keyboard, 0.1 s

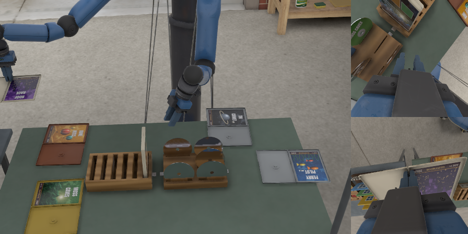R -755 1054 1609, 0 100 -1, 100 0 8, 5. L -47 1115 1367, -42 90 -12, -49 -11 87, 27. Base. Camera 1303, -1 63 78, 100 2 0

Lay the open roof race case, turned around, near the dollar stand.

R> d11 f5 s7 q5 x5
